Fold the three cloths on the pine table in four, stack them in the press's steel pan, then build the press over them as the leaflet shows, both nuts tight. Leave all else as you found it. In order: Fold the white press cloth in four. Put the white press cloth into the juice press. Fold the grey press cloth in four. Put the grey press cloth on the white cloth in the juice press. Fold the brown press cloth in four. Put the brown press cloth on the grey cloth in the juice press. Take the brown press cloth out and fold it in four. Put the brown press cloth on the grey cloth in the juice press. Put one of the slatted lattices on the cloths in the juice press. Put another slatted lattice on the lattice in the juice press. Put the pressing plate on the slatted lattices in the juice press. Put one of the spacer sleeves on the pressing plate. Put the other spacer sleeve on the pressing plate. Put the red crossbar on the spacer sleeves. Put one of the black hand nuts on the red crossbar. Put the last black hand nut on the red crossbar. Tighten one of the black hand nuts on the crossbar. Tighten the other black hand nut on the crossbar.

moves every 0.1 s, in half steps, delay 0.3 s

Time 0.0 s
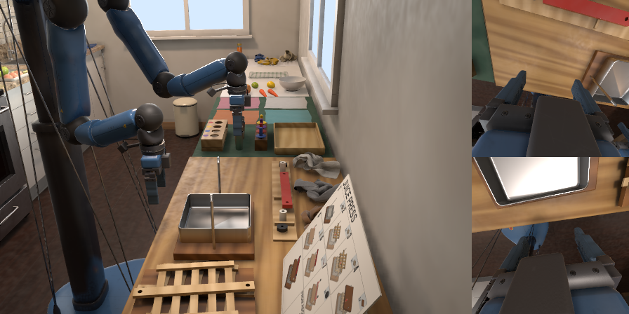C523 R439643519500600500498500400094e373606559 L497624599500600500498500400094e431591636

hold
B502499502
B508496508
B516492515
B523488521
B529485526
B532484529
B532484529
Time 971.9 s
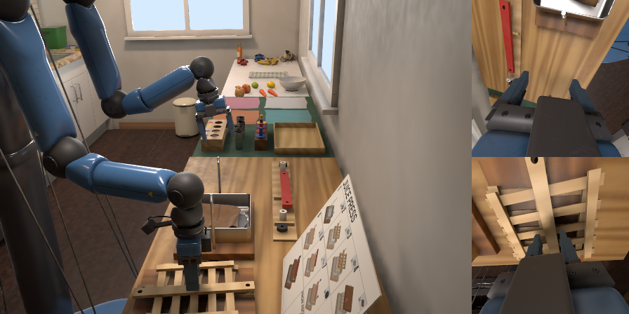C523 R472658440500600500507500400037e399593473 L482623578519598499402519503084e397594588

R500516500
R500512500
R500506500
R500502500
hold
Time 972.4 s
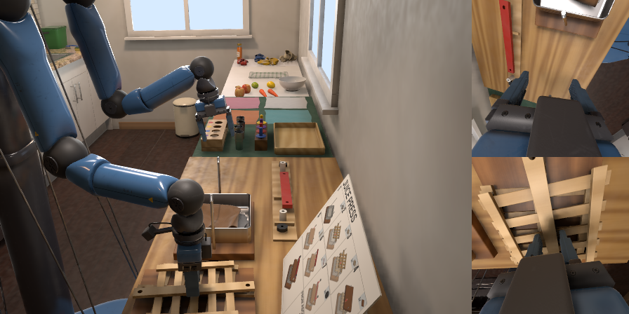C523 R472662440500600500507500400037e399593473 L482623578519598499402519503084e397594588

R500500500500500500463
hold
hold
hold
hold
hold
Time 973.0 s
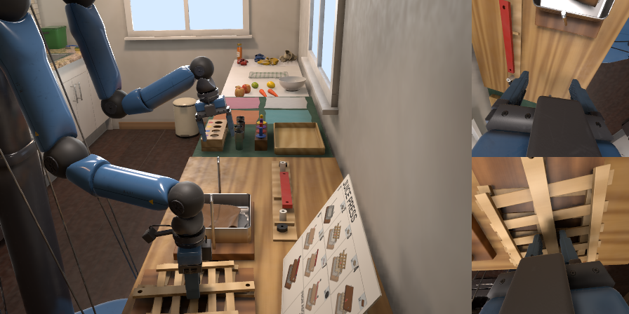C523 R472663440500600500507500400034e400593473 L482623578519598499402519503084e397594588

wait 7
R500494500
R500488500
R499482501
R499478501
R500474500
R500474500
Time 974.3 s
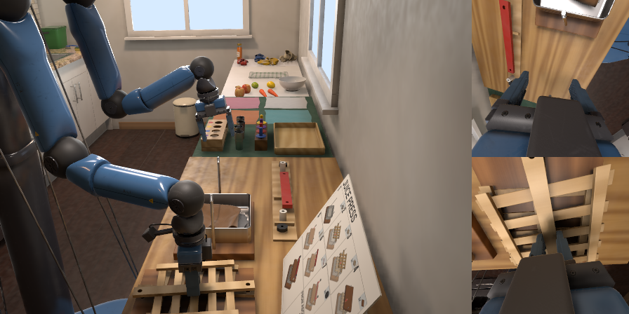C523 R472662440500600500507500400025e400593473 L482623578519598499402519503084e397594588

R500482500
R499488501
hold
hold
hold
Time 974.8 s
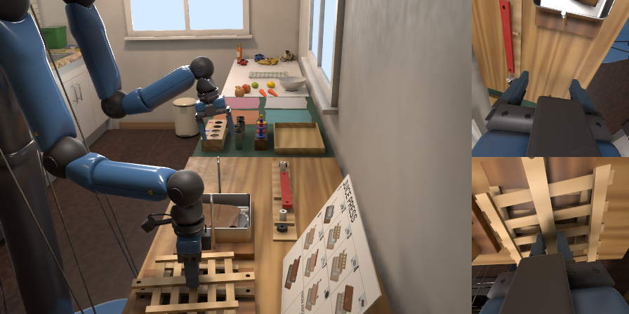C523 R472656440500600500507500400025e399593473 L482623578519598499402519503084e397594588

R500482500499496499500
R500462503500490497500
R500448506500486497500
R501440507500484497500
R503436511499480496500
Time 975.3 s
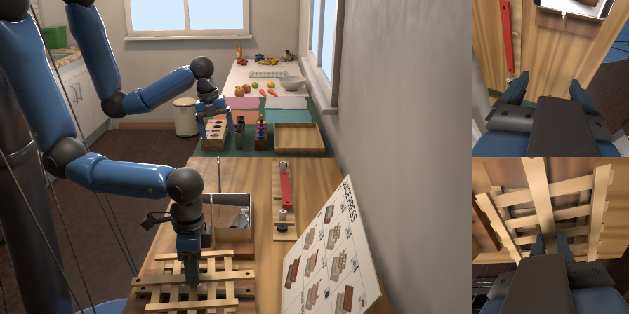C523 R472653440501600500509500400025e398593473 L482623578519598499402519503084e397594588

R503440511499478496500
R503448511499478496500
R503456514499478496500
R503462517499476496500
R503466517499474496500
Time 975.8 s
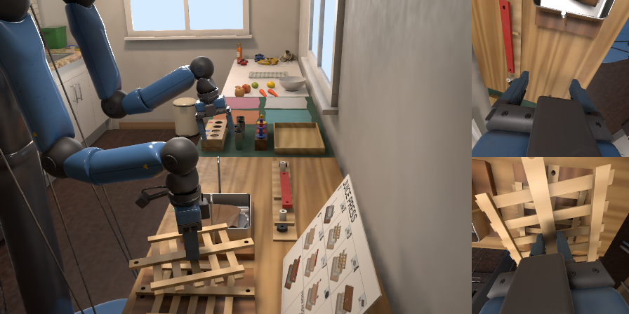C523 R472638443504600500525498403025e397594474 L482623578519598499402519503084e397594588

R503468517497474494500
R504470518497474494500
R504474521499474496500
R504478524497474497500
R505484526496474496500
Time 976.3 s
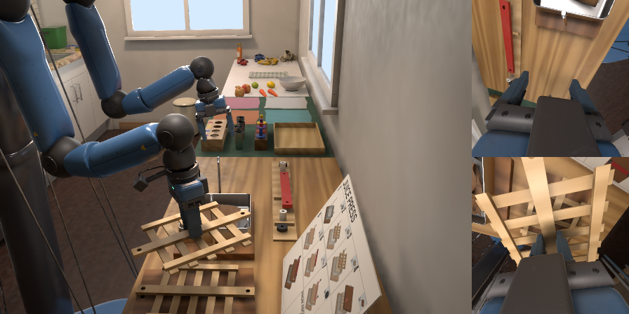C523 R473627447510600499549494413025e397594475 L482623578519598499402519503084e397594588

R504488527497474494500
R504492530497474497500
R504494533497474500500
R504496538497474500500
R505496543497472500500
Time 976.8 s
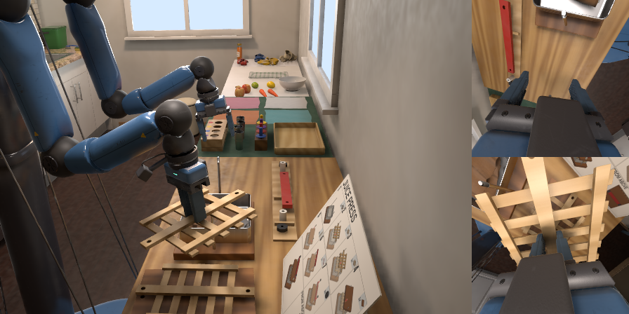C523 R474622454514599499567490427025e396594477 L482623578519598499402519503084e397594588

R505496545497472500500
R503496547497474500500
R503498550497474500500
R503498552497474500500
R503498552497474500500
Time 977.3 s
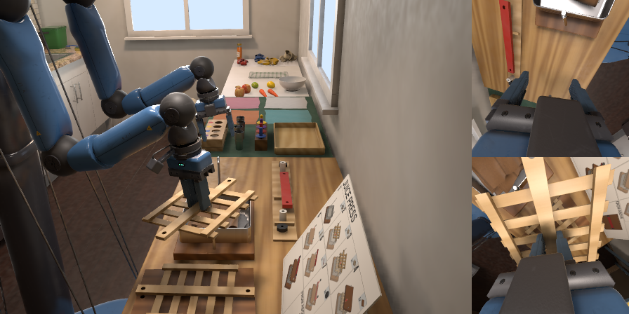C523 R476621464514599500584488447025e395594479 L482623578519598499402519503084e397594588

R505498554497476500500
R505498557499480501500
R506500561499484501500
R506500564499486504500
R506500567499486504500
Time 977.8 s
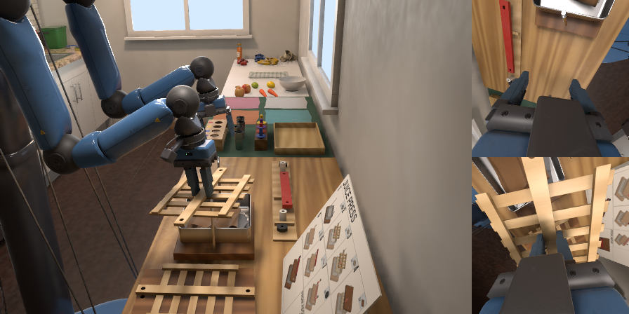C523 R477621479514599500594487470025e395594482 L482623578519598499402519503084e397594588

R507502568500486503500
R507502565500486503500
R506502561500486503500
R506502555500486503500
R505504548500490506500
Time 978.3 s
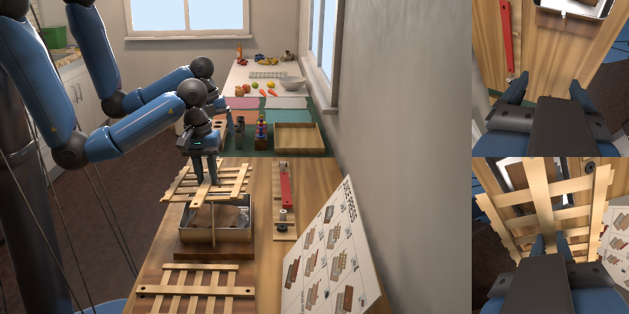C523 R479622499510599500598490486025e400593487 L482623578519598499402519503084e397594588

R505504543500496506500
R504506538500498506500
R504506535501496507500
R502508528501496507500
R502506523500498506500
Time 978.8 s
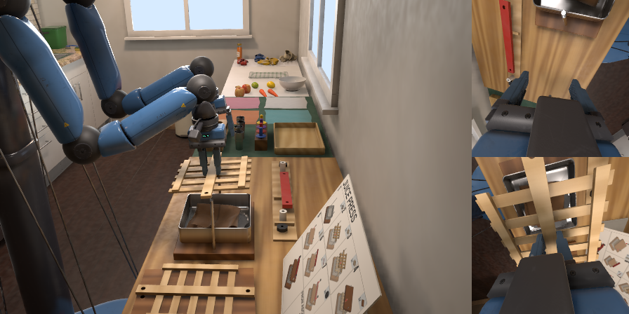C523 R480623512506600500600494494025e404592490 L482623578519598499402519503084e397594588

R501504516
R501504510500500503500
R500502506
hold
hold
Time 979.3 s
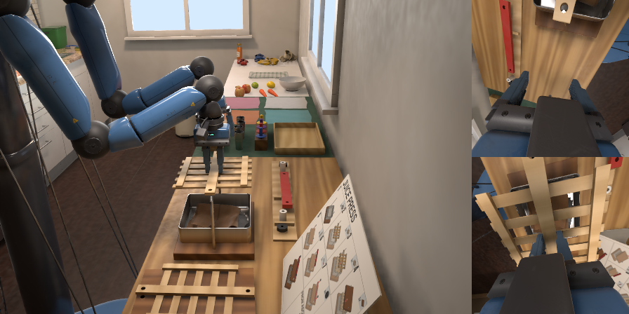C523 R481626519501600500600499497025e409590494 L482623578519598499402519503084e397594588

hold
hold
R500498500
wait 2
R500500500
hold
R499502499
R500506497500498500500
R500508500
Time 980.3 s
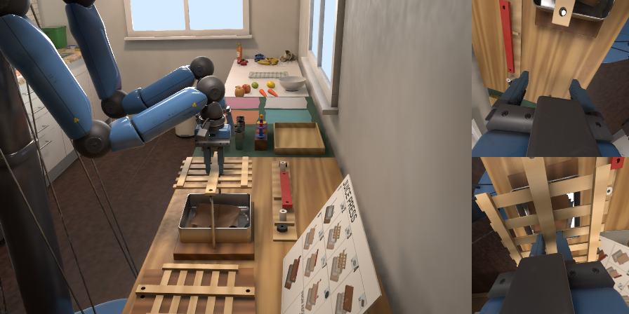C523 R481626520500600500600500497025e409590494 L482623578519598499402519503084e397594588

R500508500
R500508500
R500508500
R499508501
R497508500
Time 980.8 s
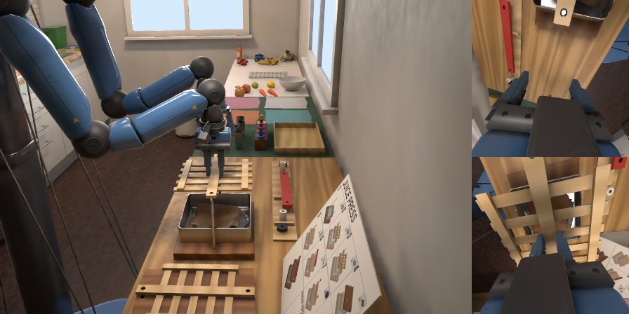C523 R481628520500600500600500497025e409590494 L482623578519598499402519503084e397594588

hold
hold
hold
R500508500
R500518500
R500530500
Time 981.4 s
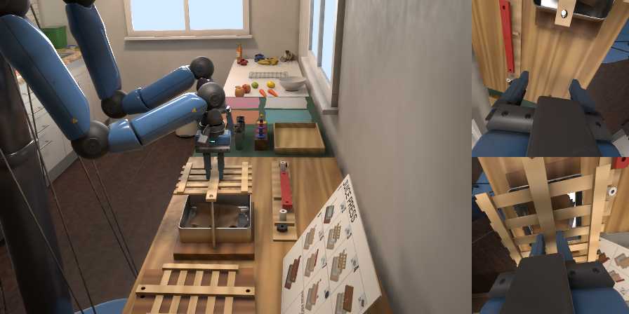C523 R481631520500600500600500497025e408590493 L482623578519598499402519503084e397594588

R500536500
R499540499
R499540499
R500540500
R500538500
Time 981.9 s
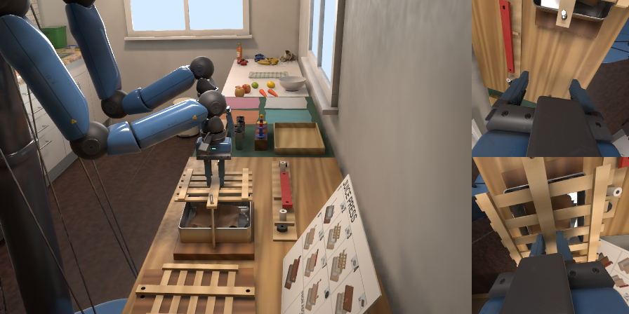C523 R481637520500600500600500497025e407591493 L482623578519598499402519503084e397594588

R499530501
R499518501
R500506500
hold
hold
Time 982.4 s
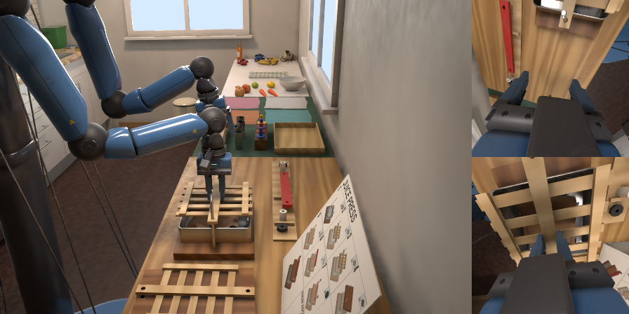C523 R481648519500600500600500497025e406591493 L482623578519598499402519503084e397594588

R500502500
R500508500
R500512500
R500514500
R499516501
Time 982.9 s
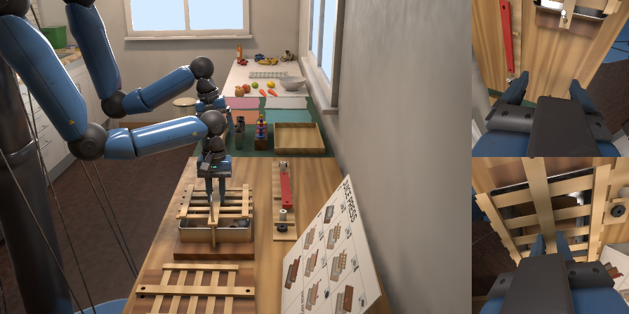C523 R481650519500600500600500497025e406591493 L482623578519598499402519503084e397594588

R499516501
R500510500
R500506500
hold
hold
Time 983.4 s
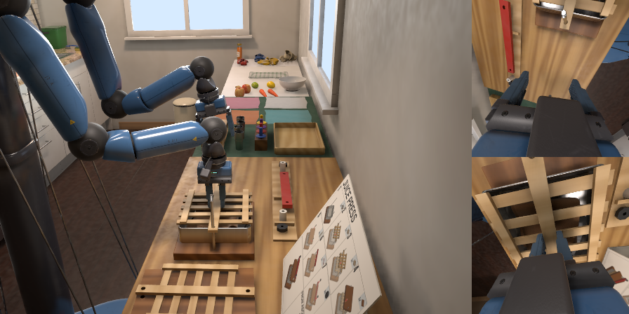C523 R481654520500600500600500497025e406591493 L482623578519598499402519503084e397594588

R499500499500500500515
hold
hold
hold
R500500500
hold
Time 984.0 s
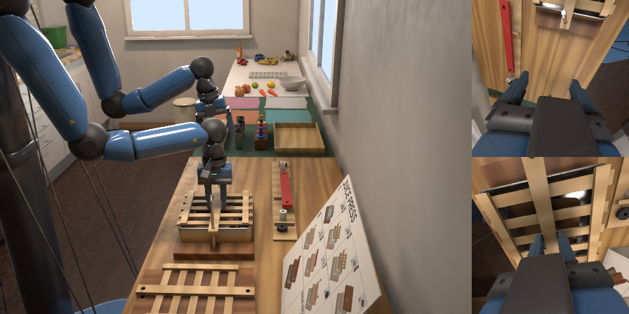C523 R481655519500600500600500497040e406591493 L482623578519598499402519503084e397594588

hold
R500486500500502500500
R500474500
R497466500500504500500
R494464497500506500500
R489468491500514500500
R482474484500524500500
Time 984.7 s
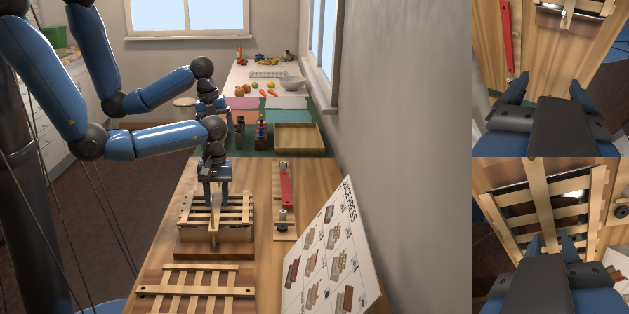C523 R481651519500600500600500496040e406591493 L482623578519598499402519503084e397594588

R472478471500532500500
R464480457500534500500
R458484448500534500500
R460488444500534500500
R467494446500534503500
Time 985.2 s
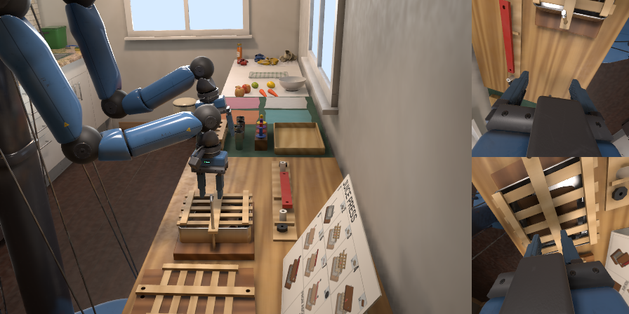C523 R476643514500600500597500475040e399593489 L482623578519598499402519503084e397594588

R477498447500534503500
R484500449500536500500
R490500449499536499500
R490502449499534501500
R491502448499534501500
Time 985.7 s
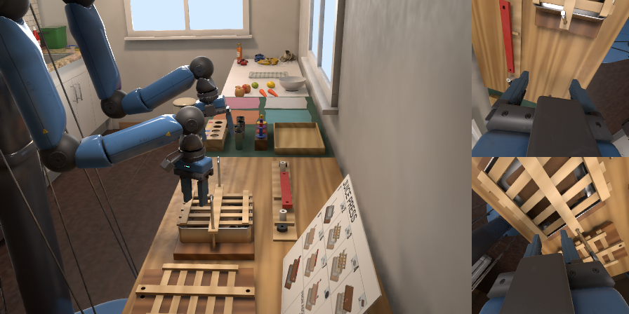C523 R468641501500600501585501448040e391595485 L482623578519598499402519503084e397594588

R491502445500534500500
R491502445500534500500
R494502445500534500500
R498502441497534500500
R501506435497534500500
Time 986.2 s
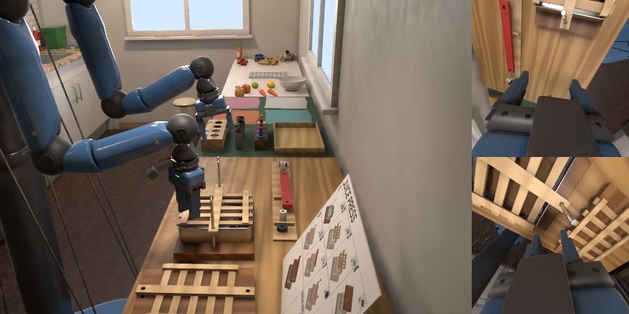C523 R465642485500600501560501420040e386596483 L482623578519598499402519503084e397594588

R505512431500534500500
R511518422500534500500
R517524420500534500500
R518530424499534501500
R518534430497532500500
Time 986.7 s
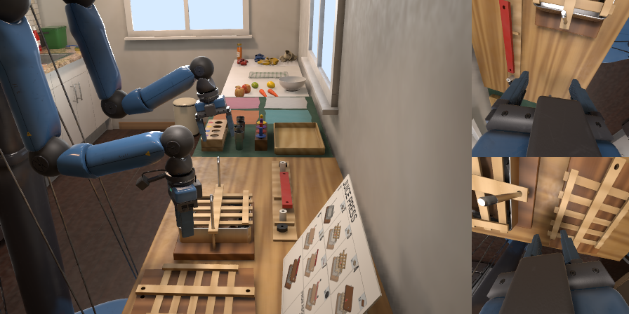C523 R465644467500600501531501405040e388595480 L482623578519598499402519503084e397594588

R517536442499528499500
R512534458499522499497
R508534470499514499497
R507532479499508499497
R504526487500506500497
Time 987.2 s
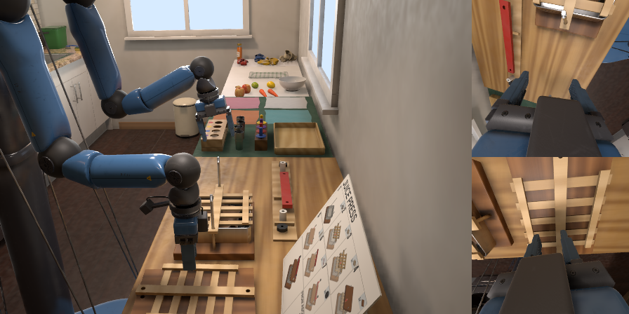C523 R470652449500600501504501400040e395594476 L482623578519598499402519503084e397594588

R503520492500504500500
hold
R500502500
hold
hold
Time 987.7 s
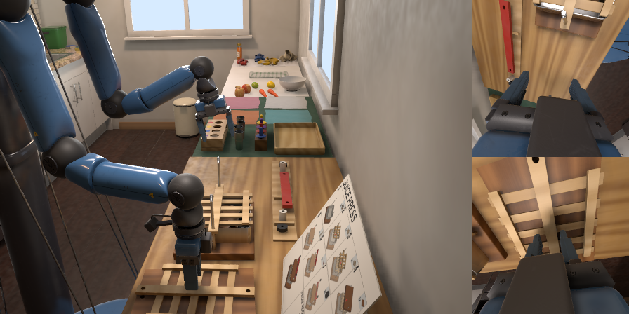C523 R472660443500600501494501400037e398593474 L482623578519598499402519503084e397594588

hold
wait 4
R500502500
R500508500
R500512500
R500514500
